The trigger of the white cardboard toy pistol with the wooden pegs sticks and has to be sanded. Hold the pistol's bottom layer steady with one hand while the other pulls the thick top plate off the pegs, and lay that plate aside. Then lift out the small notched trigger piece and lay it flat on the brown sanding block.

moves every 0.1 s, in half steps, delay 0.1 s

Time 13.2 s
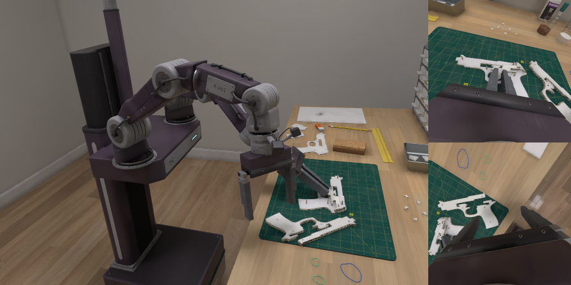C524 R526623418506599487410500457110e471548465 L572637456573562471463500407011e491573528

L500496504
hold
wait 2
L498490502
L498482502
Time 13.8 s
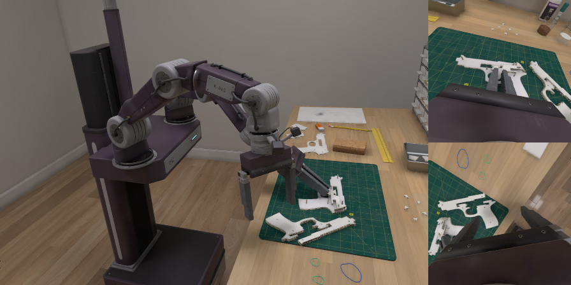C524 R526623418506599487410500457110e471548465 L572636456573562471463500407011e491572528

L498472502
L502466508500498500500
L509452524500490500500
L520444547500482500500
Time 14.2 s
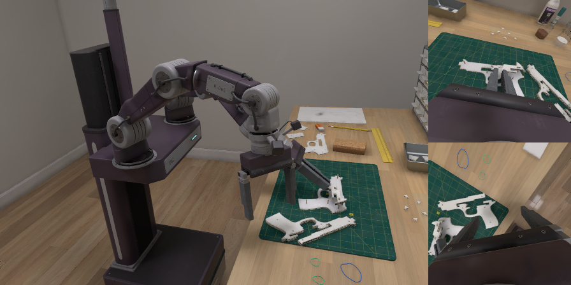C524 R526623418506599487410500457110e471548465 L573629458574562473466500406011e491568529

L531456572500476500500
L540474590500474500500
L543488600500474500500
L543496600500474500500
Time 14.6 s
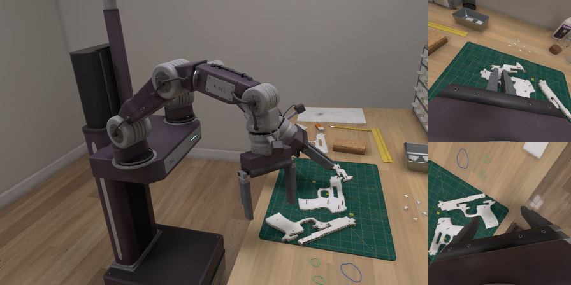C524 R526623418506599488410500457110e471548464 L581623475577562486482500402011e493561534

L543498600500472500500
L545498600502472498500
L543498600502474498500
L543498600500474500500
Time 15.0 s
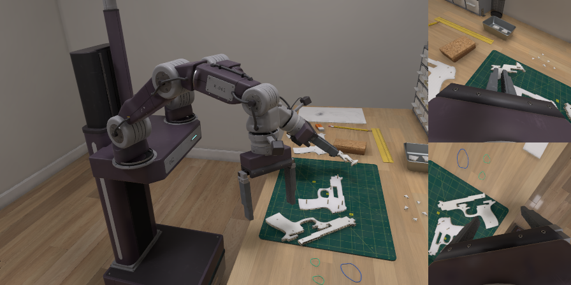C524 R526623418506599488410500457110e471548464 L591623496579561501501500400011e498558540

L543498600500474500500
L543498598500474500500
L543498598500474500500
L543500598500474500500
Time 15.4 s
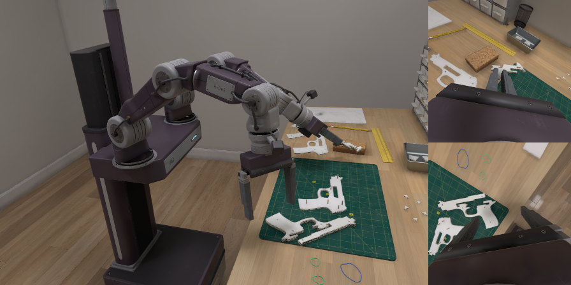C524 R526623418506599487410500457110e470548464 L601623516577562516520500402011e503558545

L542508594500474498500
L536516584502476498500
L525524559502482500500
L512530533500490500500
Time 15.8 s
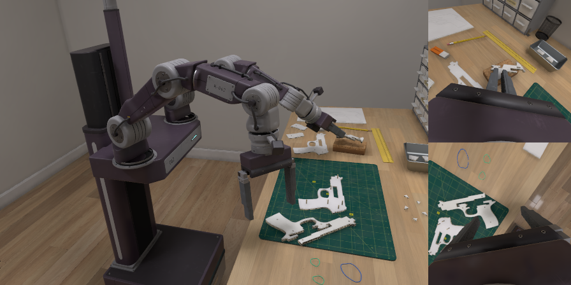C524 R526623418506599487410500457110e470548464 L609627533573562528536500407011e509564549

L503526514
L498518504
L498508502
L498502500500500500500
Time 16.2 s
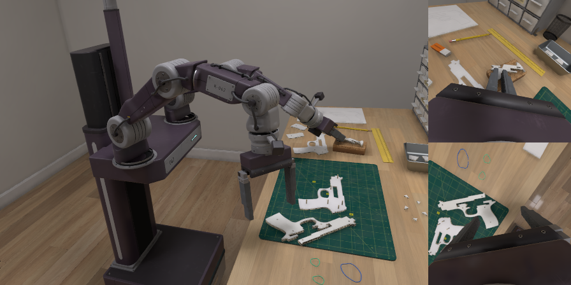C524 R526623418506599487410500457110e470548465 L610631535573562530538500407011e511566549

hold
hold
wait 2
L498498502500500500516
hold
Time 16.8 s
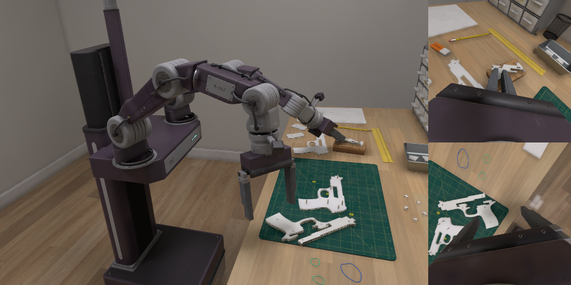C524 R526623418506599487410500457110e471548464 L610631535573562530538500407011e511566548

hold
hold
L498484502500500500540
L498460502500500500540
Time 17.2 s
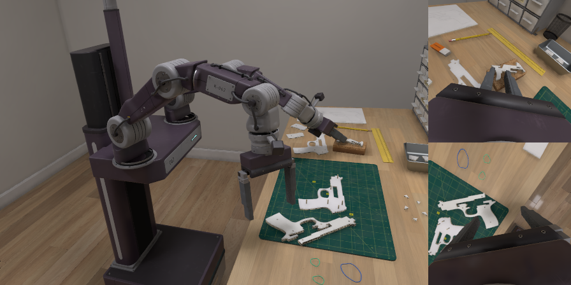C524 R526623418506599487410500457110e470548464 L609630534573562530538501407056e511566549

R498496502 L490438498500500498540
L474426493500500500540
L463432488500500500515
L461452488
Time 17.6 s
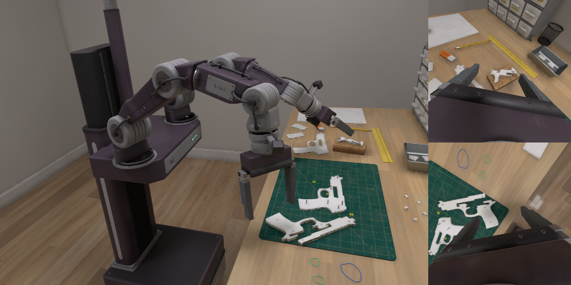C524 R526622418506599487410500457110e470548464 L605616533573561530537500407110e506557549

L470476491
L486492497
hold
hold
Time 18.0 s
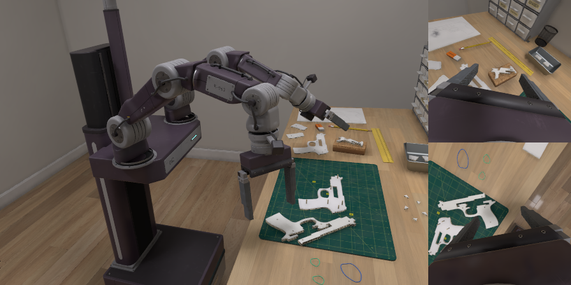C524 R526622418506599487410500457110e471548464 L602614531573561530538500407110e503554549

hold
hold
hold
hold
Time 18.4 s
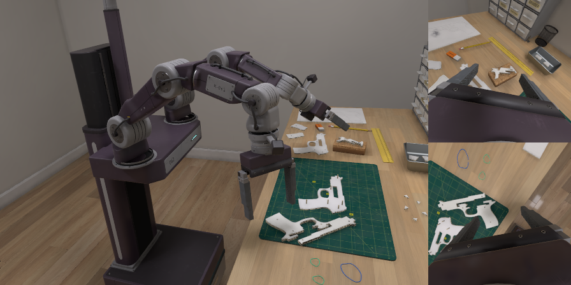C524 R526622418506599487410500457110e470548464 L601614531573561530538500407110e503554549

hold
hold
hold
hold
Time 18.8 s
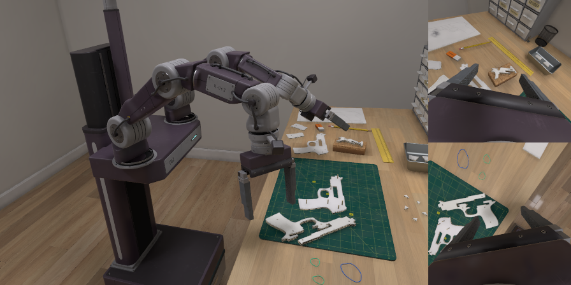C524 R526622418506599487410500457110e470548464 L602614531573561530538500407110e503554549

done
